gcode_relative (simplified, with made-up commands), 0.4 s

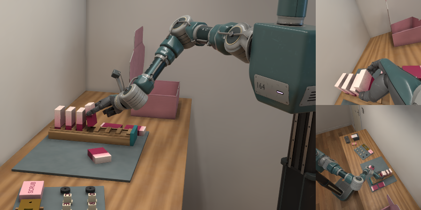R 391 -621 119, 74 -45 -51, -55 -84 -6, 52, tips 15 6 125, 23 73 125, 6 73 125, -10 43 56, -22 42 51. Base. Camera 877 854 592, -44 -85 -28, -89 45 5

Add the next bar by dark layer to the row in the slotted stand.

G91 G1 X0.2 Y-0.3 Z-9.1 A-0.6 B-0.2 C0.0 S36.6
